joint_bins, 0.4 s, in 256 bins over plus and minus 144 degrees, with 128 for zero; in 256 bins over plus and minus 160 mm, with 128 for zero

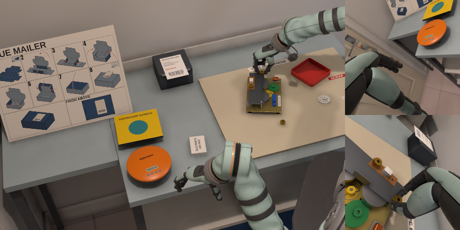R joints 2 80 -24 90 92 -35 1, 409 -514 66, -1 -1 -100, 98 18 -1, 3, tips 13 29 104, 13 52 105, 5 37 54. L joints 18 -5 -19 131 43 -146 74, 392 103 193, 0 0 -100, -100 0 0, 81, tips 13 10 103, 18 -89 104, 3 -89 105. Torso joints 330. Base. Camera 84 775 1222, 33 -62 -71, -92 -39 -8

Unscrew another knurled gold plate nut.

139 118 132 107 159 90 82 0 128 128 128 128 127 128 128 128 127 128 128 128 128 128 128 128 255 128 128 128 128 128 128 128 128 128 128 128 128 128
